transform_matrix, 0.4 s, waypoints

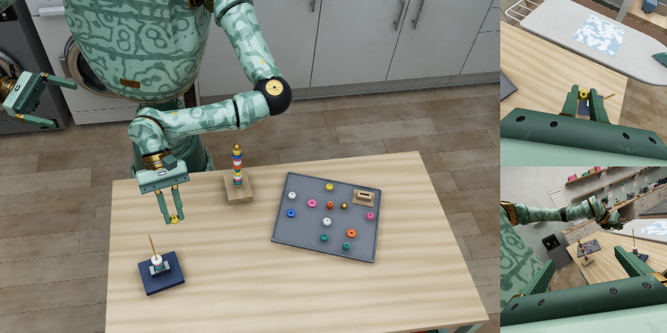R 345 -83 317, 2 100 -7, 99 -3 -14, 110. L 536 262 226, 59 39 -71, 55 -83 0, 20. Base. Camera 1075 565 1204, -59 -14 -80, -23 97 0
right matrix: 0.141 0.990 0.024 0.345 0.067 -0.033 0.997 -0.083 0.988 -0.139 -0.071 0.317; gripper: 0.110
left matrix: 0.590 0.551 0.591 0.536 0.389 -0.835 0.390 0.262 0.708 0.000 -0.706 0.226; gripper: 0.020
base: 0.000 0.000 0.000

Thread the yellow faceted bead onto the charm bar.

right matrix: 0.140 0.990 0.024 0.344 0.067 -0.033 0.997 -0.083 0.988 -0.138 -0.071 0.317
left matrix: 0.582 0.561 0.589 0.568 0.397 -0.828 0.396 0.204 0.710 0.003 -0.704 0.235; gripper: 0.015
